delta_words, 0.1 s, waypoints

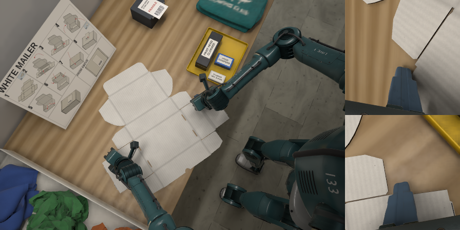R 100 1009 342, -25 90 35, 82 0 57, 0. L -248 1008 104, -50 76 41, 60 65 -47, 0. Base. Camera 1824, -1 97 25, 100 1 0

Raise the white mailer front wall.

R right 3 down 4 away 2 ccw 8 open 1 L right 43 down 4 near 48 tipnear 3 ccw 4 tipright 5 open 1 B500500500
